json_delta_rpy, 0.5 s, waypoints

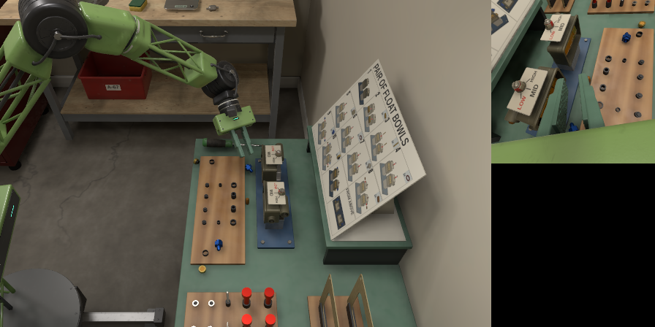R 942 33 1028, 20 -79 -59, -97 -25 0, 18. Base. Camera 782 -725 1866, 13 65 -75, 98 -19 1

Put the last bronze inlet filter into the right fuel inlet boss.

{"arm": {"position": {"x": -13.7, "y": -48.6, "z": -99.5}, "rotation": {"roll": 8.7, "pitch": 2.5, "yaw": 5.0}}}
